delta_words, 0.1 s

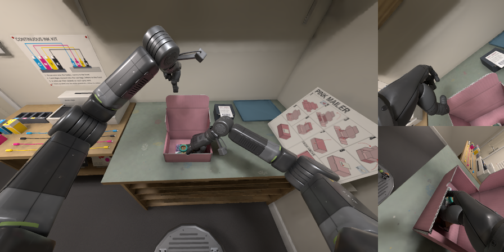R 51 559 373, 8 99 12, -100 8 -1, 0, tips 32 78 94, 29 111 121, 5 40 64, -9 38 59, -22 37 54. L -50 254 503, 1 98 19, -2 19 -98, 24, tips 16 -20 106, 16 -74 107, 6 -44 75, -10 -40 66, -21 -39 59. Base. Head -1 42. Camera 577, 0 70 72, 100 0 0

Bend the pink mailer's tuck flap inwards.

R right 3 down 13 near 2 tipright 3t500500500i499495502m500500500r500500500l500500500 L right 10 down 20 away 24 tipnear 1 ccw 2 tipleft 1 open 1t500500500i500500500m500499500r500500500l501500500 B500500500 E499500
